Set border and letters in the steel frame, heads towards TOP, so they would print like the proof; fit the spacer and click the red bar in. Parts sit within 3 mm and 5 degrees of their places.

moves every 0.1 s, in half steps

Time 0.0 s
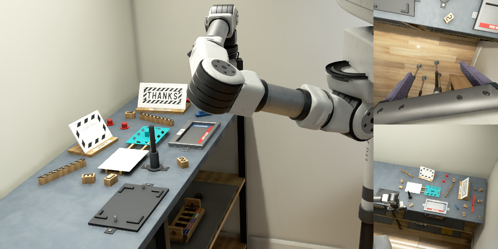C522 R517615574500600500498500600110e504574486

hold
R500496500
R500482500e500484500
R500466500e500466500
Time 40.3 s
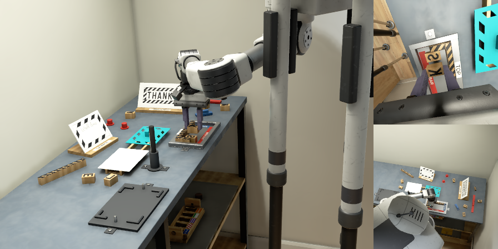C522 R494659643500600500407500536035e511591554

R498504500
R498508500
R500510500e502512498
R500512500
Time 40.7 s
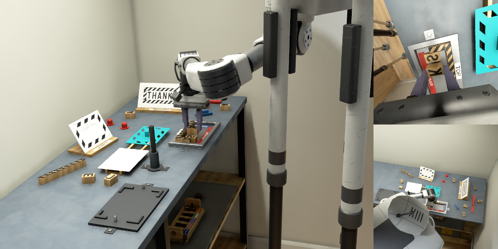C522 R493660643500600500407500536035e511592554

R500512498
R500512498
R500512500
R500512500
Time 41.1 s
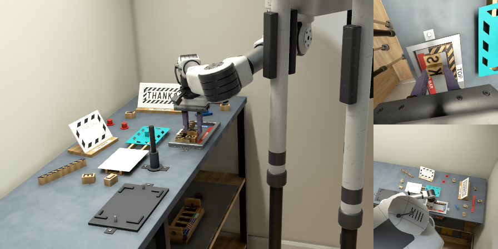C522 R494663643500600500407500536035e511593554

R500512500
R498510496
R498508494
R498508496
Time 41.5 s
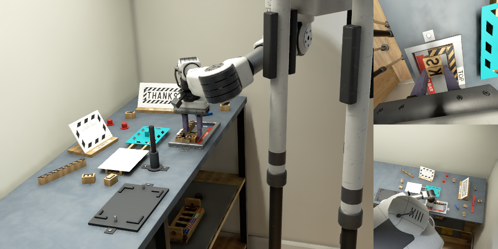C522 R493665643500600500407500536035e511594554

R498506498500500500510
R498504498500500500505
hold
hold
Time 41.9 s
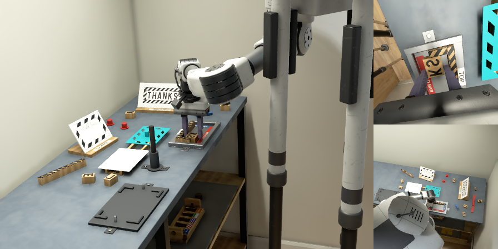C522 R493666642500600500407500536041e512595554

hold
hold
R500488500
R502472504500500500505
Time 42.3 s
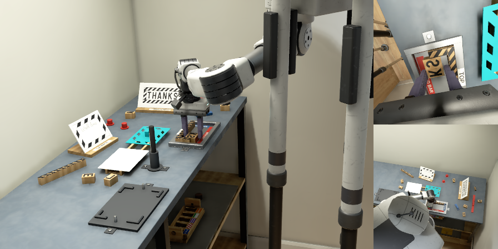C522 R493665642500600500407500536040e512594554

R515452519500498500500
R533442538500494500508
R557456568500492500500e446500554
R576480592500490500500e426522585
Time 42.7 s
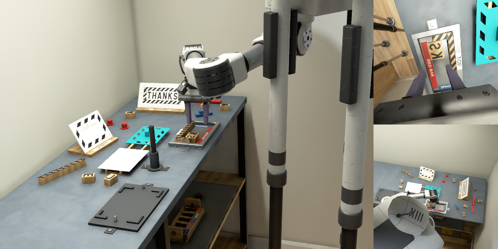C522 R500655650500600500406500533048e506591559

R581496608500488500500
R576500614500488500500
R568500619500488500500
R560500623500486500500
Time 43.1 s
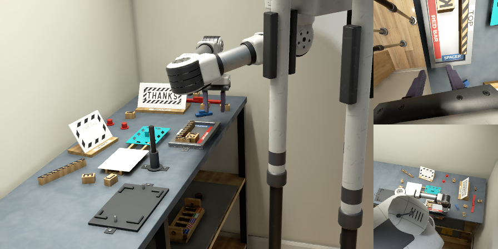C522 R515655673500600500403500525048e488596586

R547500626500486500500e455526661
R539502629500488500500
R531510631502488500500
R523522622502490500500
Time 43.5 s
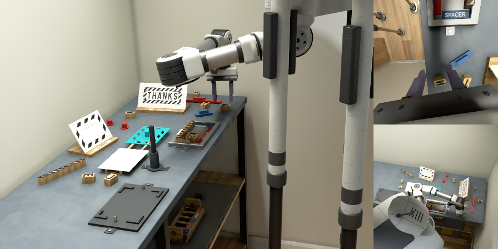C522 R524655696500600499401500517048e481600620

R514530589502492500500
R506530551
R501520520502498500500
hold
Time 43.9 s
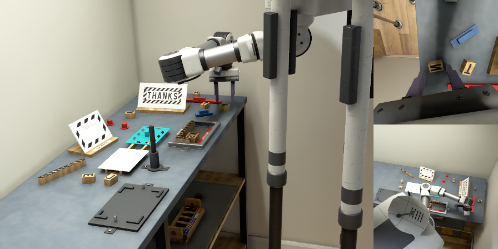C522 R527661712500600500401500512048e482603633

hold
hold
hold
R500508500
R500518500500502500500
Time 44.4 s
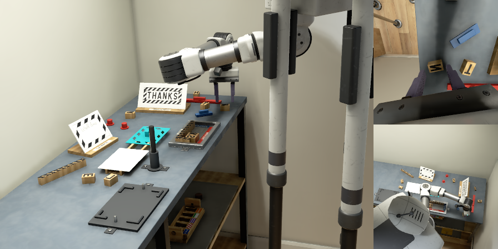C522 R527662712500600500401500512048e482603633

R500524500
R498524500500502500500
R498520500
R500512500
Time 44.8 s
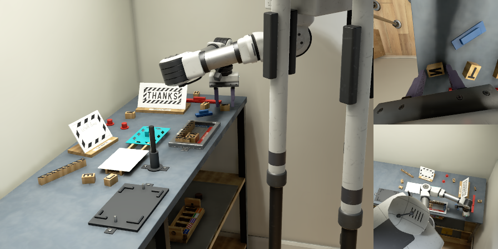C522 R527666712500600500401500513048e483605632

R500504502
hold
R500500500500500500475
hold
hold
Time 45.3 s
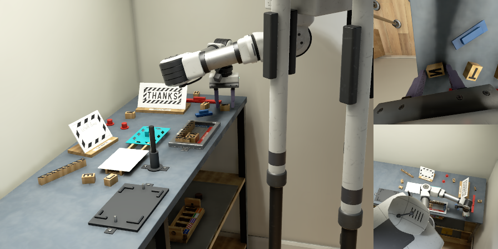C522 R527667712500600500401500513048e483606632

hold
hold
hold
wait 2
R495488490500502500500
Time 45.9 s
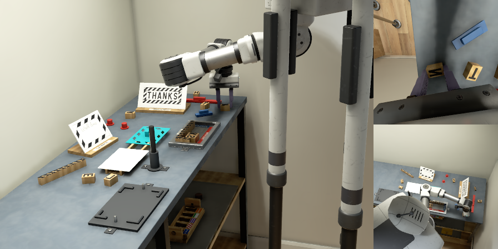C522 R527667712500600500401500513035e483606632

R488474475e496492472
R472454442500506500500e491480431
R458444413500510500500e491468395
R448456390500512500500e501468368
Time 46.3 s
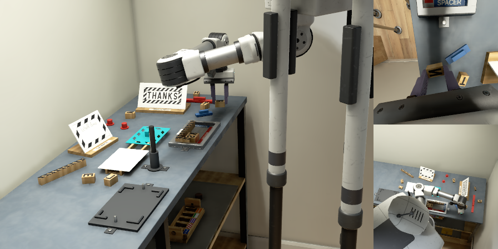C522 R520657698500600501402499518035e481602619

R446478384498512500500
R444494380498512498500
R442498380498512500500
R444500380500512500500
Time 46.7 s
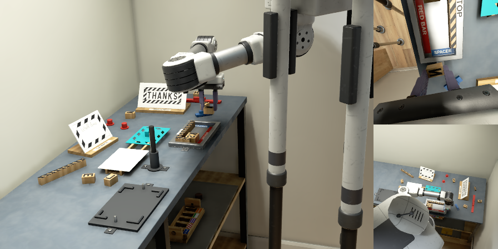C522 R508656674500600500404500527035e487596589

R444502382500512500500e572484365
R446504388498512500500
R451506398498512500500
R465512427
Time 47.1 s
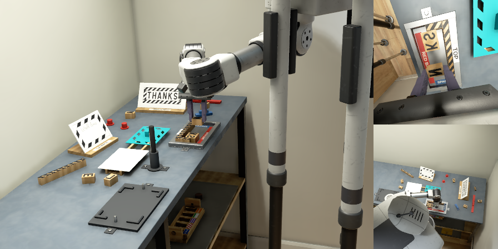C522 R497657652500600500406500535035e502592563

R481518457500504500500
R491514483
hold
hold
hold
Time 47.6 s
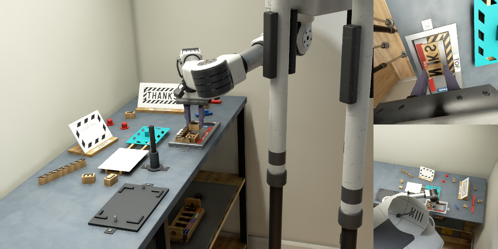C522 R495659648500600500407500536035e506592558

hold
R500502500
R500506502
R500510502
R500512500
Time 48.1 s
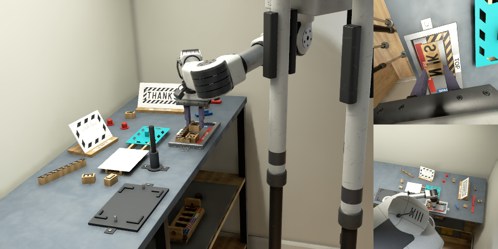C522 R495660648500600500407500536035e506592559

R500512498
R502512498
R502512500
R500512500
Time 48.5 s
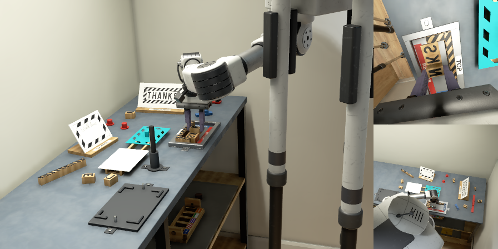C522 R496663648500600500407500536035e507593559

R498512500
R500512498
R500510496
R498508494
